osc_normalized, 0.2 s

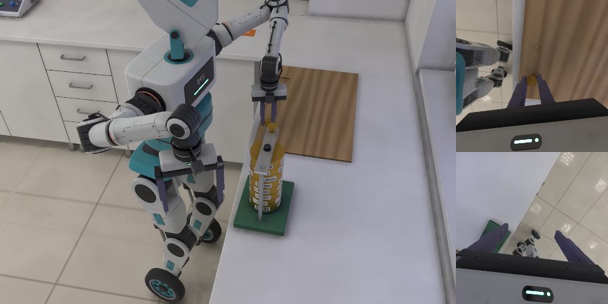R 398 -501 353, 0 0 -100, -79 -62 0, 128. L 323 197 65, 0 0 -100, 88 48 0, 27. Base. Camera 852 -1176 1265, -34 65 -68, 90 44 -3

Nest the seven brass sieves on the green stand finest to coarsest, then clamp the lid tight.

[0.000, 0.000, 0.000, 0.000, 0.000, 0.000, -1.00, -0.159, -0.101, 0.177, 0.000, 0.000, 0.000, 0.79, 0.000, 0.000, 0.000]
